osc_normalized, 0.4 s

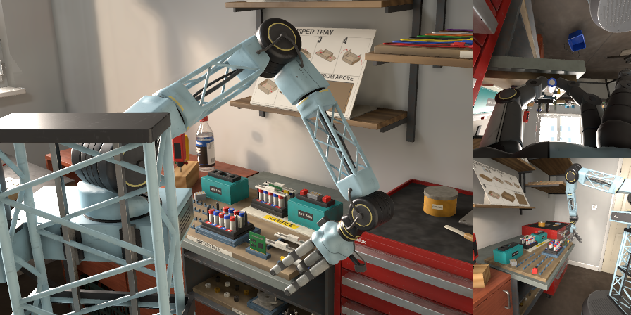R 406 -364 895, 37 56 -74, -83 55 0, 12, tips 0 -19 175, 30 121 161, 0 16 177, -30 121 161. Base. Camera -934 -416 1633, 94 16 -31, 16 -99 -4

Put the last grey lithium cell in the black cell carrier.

[0.062, 0.066, 0.363, -0.050, -0.114, 0.137, 0.99, 0.000, 0.007, -0.003, 0.000, -0.058, 0.040, 0.000, -0.006, -0.003, 0.000, -0.058, 0.040, 0.000, 0.000, 0.000]
